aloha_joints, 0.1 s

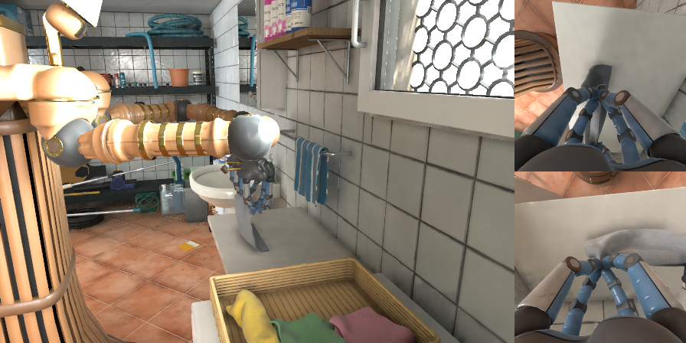R joints 32 93 -94 108 91 -85 39, 625 -50 158, 0 0 -100, 80 60 0, 7, tips 0 -11 179, 18 0 177, 2 15 177, -13 4 179. L joints 42 91 -93 111 89 -87 -65, 634 141 158, 0 0 -100, 69 72 0, 5, tips 0 5 179, 11 -3 179, -2 -20 177, -19 1 178. Torso joints 281. Base. Camera 253 -1242 611, 29 92 -25, 95 -30 -1
[0.735, 1.584, -1.615, 1.938, 1.557, -1.523, -1.131, 0.03, 0.000, 0.005, 0.179, 0.011, -0.003, 0.179, -0.002, -0.020, 0.177, -0.019, 0.001, 0.178, 0.554, 1.620, -1.645, 1.894, 1.587, -1.483, 0.689, 0.04, 0.000, -0.011, 0.179, 0.018, 0.000, 0.177, 0.002, 0.015, 0.177, -0.013, 0.004, 0.179, 0.281, 0.000, 0.000, 0.000]

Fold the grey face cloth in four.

[0.758, 1.583, -1.633, 2.002, 1.550, -1.510, -1.092, 0.00, 0.000, -0.008, 0.171, -0.010, 0.000, 0.167, 0.000, -0.006, 0.169, -0.002, 0.000, 0.169, 0.566, 1.612, -1.656, 1.953, 1.575, -1.475, 0.738, 0.00, 0.000, 0.001, 0.172, 0.003, 0.000, 0.169, 0.000, 0.001, 0.169, 0.006, 0.000, 0.168, 0.276, 0.000, 0.000, 0.001]
